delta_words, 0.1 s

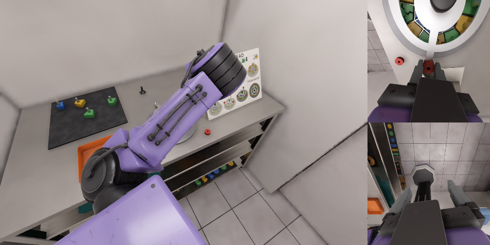R 371 244 -5, 0 100 0, 62 0 -79, 94. L 51 530 580, 0 100 0, -22 0 97, 30. Base. Head 52 48. Camera 629, 0 74 67, 100 0 0

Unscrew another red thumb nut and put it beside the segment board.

R right 0 L up 1 tipaway 0 close 30 B500500500
